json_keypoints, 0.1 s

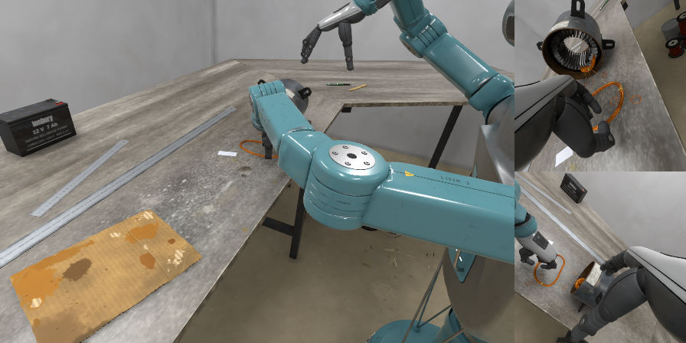R 554 -137 236, 0 0 -100, 100 0 0, 96, tips 15 -12 123, 21 106 124, 4 106 125. L 639 -4 11, 3 -5 -100, -41 91 -5, 8, tips 17 -30 106, 18 -63 108, 6 -44 74. Camera 379 648 405, 34 -77 -54, -90 -44 5
{"right": {"points": [554.0, -136.8, 356.1, 496.0, -136.8, 236.1, 612.0, -136.8, 236.1], "thumb": [15.0, -12.0, 123.1], "index": [21.2, 105.6, 124.3], "middle": [4.0, 106.3, 125.3]}, "left": {"points": [636.2, 2.0, 130.4, 633.7, 9.1, 9.8, 645.1, -16.4, 11.3], "thumb": [17.2, -30.4, 106.5], "index": [17.8, -63.1, 107.9], "middle": [6.3, -43.6, 74.5]}}

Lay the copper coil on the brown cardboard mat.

{"right": {"points": [554.5, -136.8, 355.6, 496.4, -136.9, 235.7, 612.4, -136.9, 235.6]}, "left": {"points": [636.2, 2.0, 124.4, 633.7, 9.1, 3.8, 645.1, -16.5, 5.3], "thumb": [17.3, -30.6, 107.0], "index": [17.7, -63.3, 107.9], "middle": [6.3, -43.6, 74.6]}}
